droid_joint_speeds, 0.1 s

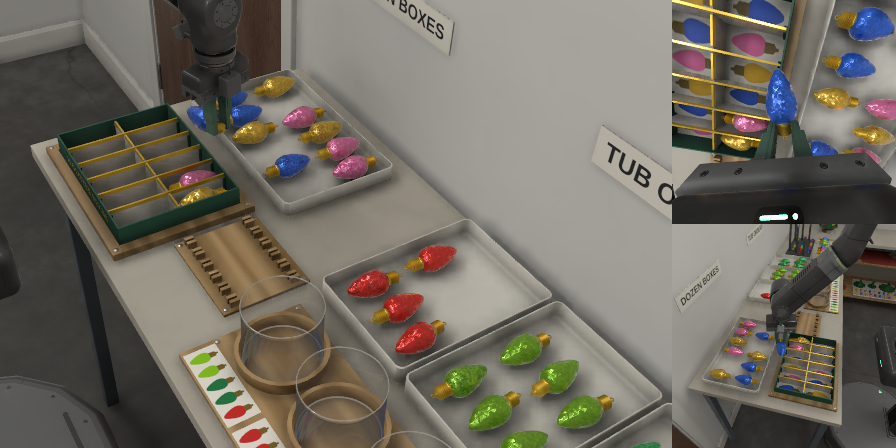R joints -13 50 87 0 43 -94, 570 51 861, 0 0 -100, 96 29 0, 19. Torso joints 490. Base. Camera 54 -1092 1722, 42 63 -66, 85 -53 4

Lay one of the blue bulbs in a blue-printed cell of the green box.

[-0.07, -0.08, 0.21, 0.00, -0.12, -1.90, 0.84, 0.000, 0.000, 0.000, 0.00]
